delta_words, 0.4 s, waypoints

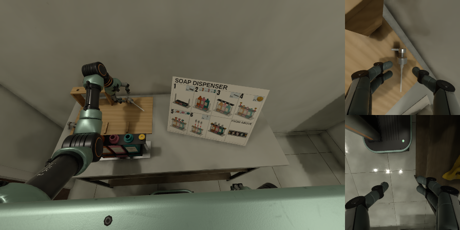R 299 727 20, 0 100 0, -5 0 100, 59, tips 0 -39 145, 12 38 146, -12 38 146. L -279 583 531, 20 94 28, 61 -34 72, 41, tips 0 29 145, 12 -28 146, -12 -29 146. Base. Camera 1475, 0 83 56, 100 0 0

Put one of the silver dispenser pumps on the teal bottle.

R right 0 tipaway 0 open 1t500500500i500501500m500501500 L right 10 down 57 away 19 tipright 1 open 1t500500500i500500500m500500500 B500500500
